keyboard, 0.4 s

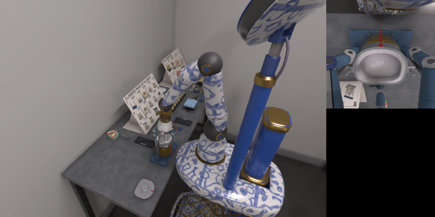R 12 788 797, -1 100 0, -81 -1 -58, 90, tips 0 -53 147, 45 26 146, -47 27 146. Base. Camera 902, 0 58 82, 100 0 0

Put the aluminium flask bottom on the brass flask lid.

> f9 x15
